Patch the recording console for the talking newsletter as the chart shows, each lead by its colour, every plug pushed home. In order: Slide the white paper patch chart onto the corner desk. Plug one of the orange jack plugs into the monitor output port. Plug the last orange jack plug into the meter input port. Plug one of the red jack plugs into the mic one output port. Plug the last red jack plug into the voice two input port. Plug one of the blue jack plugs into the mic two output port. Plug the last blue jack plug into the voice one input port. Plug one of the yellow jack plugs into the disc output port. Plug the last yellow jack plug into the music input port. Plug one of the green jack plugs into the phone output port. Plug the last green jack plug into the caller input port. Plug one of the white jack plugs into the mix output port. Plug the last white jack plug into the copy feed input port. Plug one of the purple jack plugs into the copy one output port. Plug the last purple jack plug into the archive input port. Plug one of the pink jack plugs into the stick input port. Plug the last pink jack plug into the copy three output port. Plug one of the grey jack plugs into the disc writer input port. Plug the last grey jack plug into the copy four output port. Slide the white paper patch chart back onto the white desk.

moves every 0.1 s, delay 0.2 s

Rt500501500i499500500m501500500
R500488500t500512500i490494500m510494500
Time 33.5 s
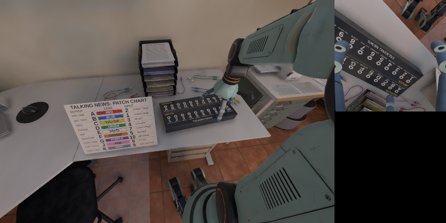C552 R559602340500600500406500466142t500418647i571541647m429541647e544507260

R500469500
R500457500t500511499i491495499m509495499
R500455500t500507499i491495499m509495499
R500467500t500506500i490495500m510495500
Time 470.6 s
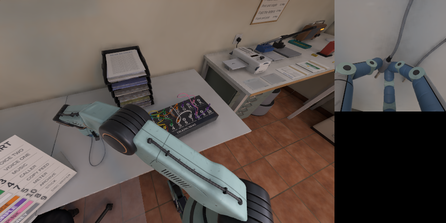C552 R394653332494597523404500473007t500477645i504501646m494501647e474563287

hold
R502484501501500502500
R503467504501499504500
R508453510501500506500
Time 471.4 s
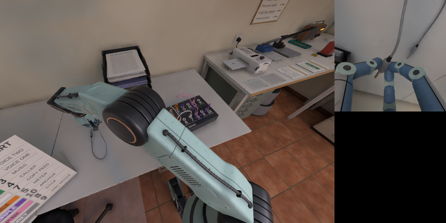C552 R398627340480595525404486475007t500477645i504501646m494501647e487545287

R521441527501506517500
R521441525502506518500
R520440523504506519500
R519438520505506519500
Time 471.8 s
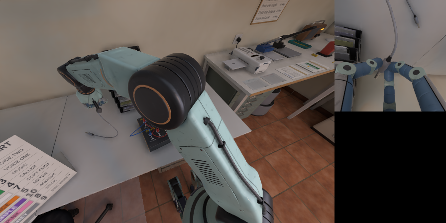C552 R407601351459586529409463482007t500477645i504501646m494501647e504529286

R517437516505505519500
R513438511506504518500
R512437508507504518500
R511442504507504516500
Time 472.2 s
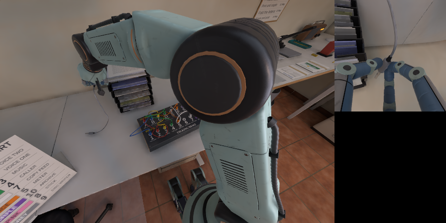C552 R414573359439568540422439485007t500477645i504501646m494501647e520518280

R512452503507503513500
R514466505507503509500
R518482508506503505500
R523494512505503502500
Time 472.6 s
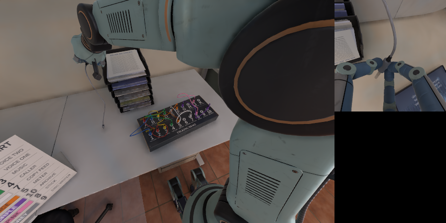C552 R419551361430550550434427481007t500477645i504501646m494501647e530512274

R528498515504504500500
R533500518504505498500
R539501521505506497500
R545501524504508497500
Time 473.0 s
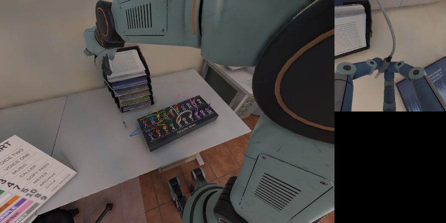C552 R431549368432546557434428480007t500477646i504501646m494501647e535510270

R551500528504510497500t500512496i483492489m520491487
R556500531504511496500t500514495i481490487m522490485
R562501534503512496500t500515494i479489485m524489483
R568500537502514497500t500515493i479489484
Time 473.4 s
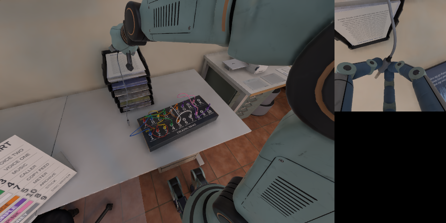C552 R453549380443545568428432485007t500477646i504501646m494501647e540509267

R570500540501515497500t500516493i478489484
R569500543501515497500
R568501547501516498500
R563501552501515499500
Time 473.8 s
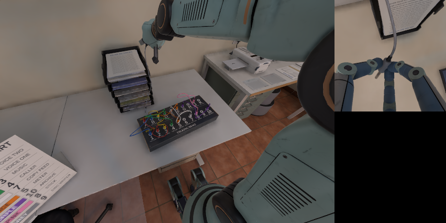C552 R483549397460545580424435498006t500477646i504501646m494501647e542508267

R558501556500514500500
R554501556500512500500
R548501552500510501500
R543500546499509502500
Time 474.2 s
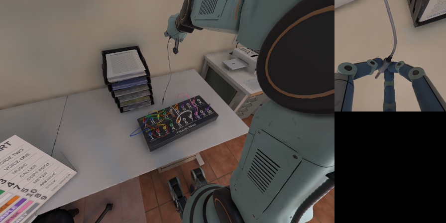C552 R509549420476546586425436513006t500478646i504501646m494501647e541513281

R538501540498507502500
R534503534497506502500
R531508529496504503500t500513494i481491487m521490485
R526522522492502504500t500511495i483492489m519491487
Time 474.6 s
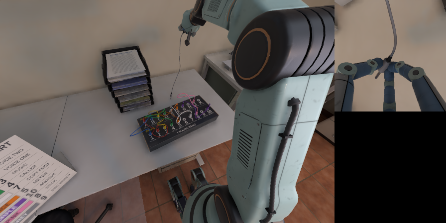C552 R527550438484548586429434523006t500478646i504501646m494501647e543522297

R522537515487501505500t500510496i484492490m518492489
R520548503482500506500
R519552490478499507500m518492488
R518546473475498508500t500511495i483491488m520491487
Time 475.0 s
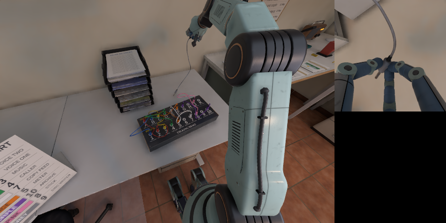C552 R537565444481563575434435538007t500477646i504501646m494502647e548531309

R517537463476498509500t500513494i481490486m522490485
R511521473484498506500t500515493i479489484m523489483
R503507490494499502500t500516493i478489484m524488482
hold
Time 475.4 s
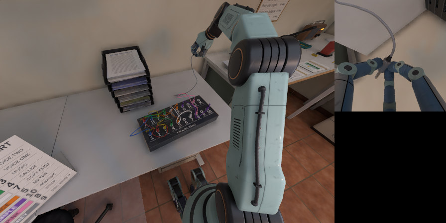C552 R544581432471580553440442555006t500477646i504501646m494501647e552534312

Rt500510496i484492490m519492488
hold
Ri484492489
hold
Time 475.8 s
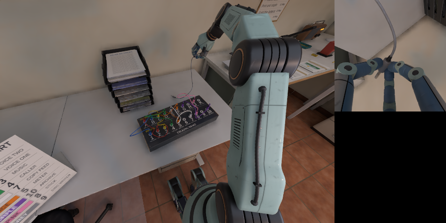C552 R544582431471581552440443556007t500477646i504501647m494502647e553534312

hold
hold
hold
hold
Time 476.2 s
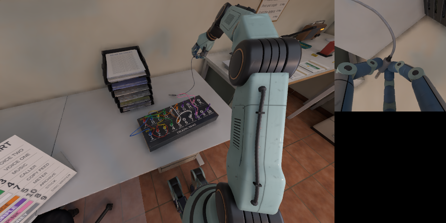C552 R544582431471581552440443556007t500477646i504501646m494502647e553534312

hold
hold
hold
hold
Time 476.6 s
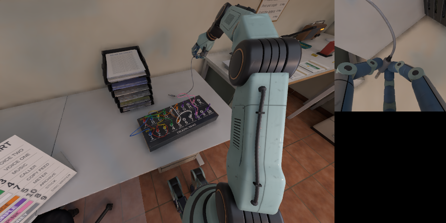C552 R544582431471581552440443556007t500477646i504501646m494502647e553534312

hold
hold
R509508476488499505500
R517517452477498510500
